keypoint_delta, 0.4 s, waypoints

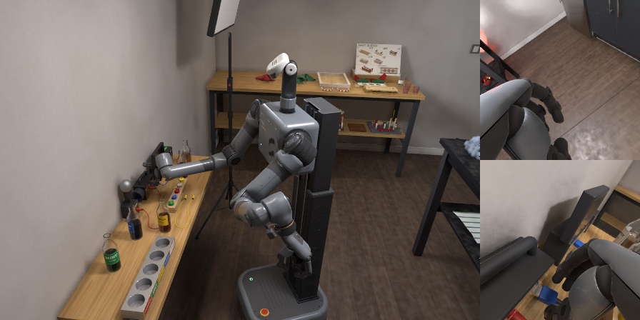R -432 1027 1612, -24 97 2, -7 -4 100, 30, tips 17 23 124, 26 70 125, 6 70 124, -13 40 66. L 161 834 788, -24 96 -10, -95 -22 23, 10, tips 17 -28 108, 26 -65 109, 6 -44 75, -13 -41 67. Base. Camera 1084, 0 49 87, 100 -1 0

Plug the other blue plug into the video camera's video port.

R497512500500500505500501496t500500500i500500500m500500500r500500500 L500500500496499501505501498t500500500i500500500m500500500r500500500
